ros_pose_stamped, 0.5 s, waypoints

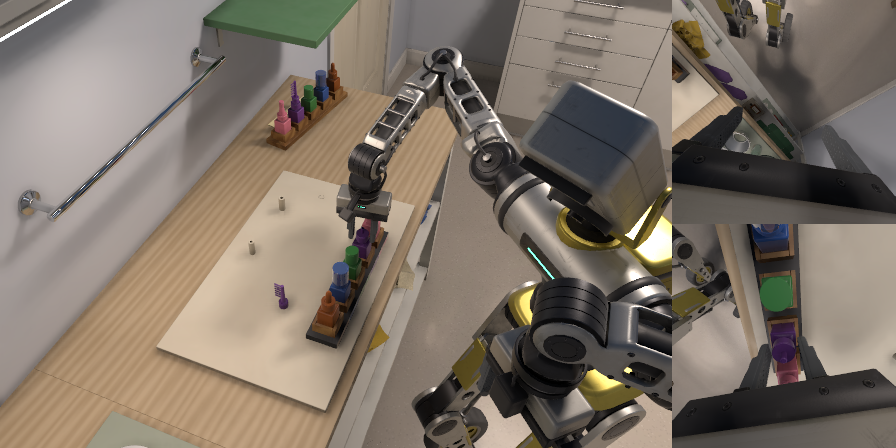R 254 -373 909, -1 0 -100, 82 -57 0, 38. L 329 234 1203, 0 0 -100, 0 100 0, 110. Base. Camera 640 445 1837, -26 -66 -70, -94 35 1
right_pose: {position: {x: 0.2542, y: -0.3728, z: 0.9089}, orientation: {x: 0.887, y: 0.461, z: -0.003, w: 0.000}}
right_gripper: {position: 0.0378}
left_pose: {position: {x: 0.3293, y: 0.2339, z: 1.2032}, orientation: {x: 0.000, y: -1.000, z: 0.001, w: 0.000}}
left_gripper: {position: 0.1100}
base: {forward: 0.0000, left: 0.0000, turn_left: 0.000}

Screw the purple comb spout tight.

right_pose: {position: {x: 0.2538, y: -0.3730, z: 0.9094}, orientation: {x: 0.493, y: 0.870, z: -0.001, w: -0.001}}
left_pose: {position: {x: 0.3291, y: 0.2337, z: 1.2037}, orientation: {x: 0.000, y: -1.000, z: 0.000, w: 0.000}}
base: {forward: 0.0001, left: 0.0000, turn_left: 0.000}
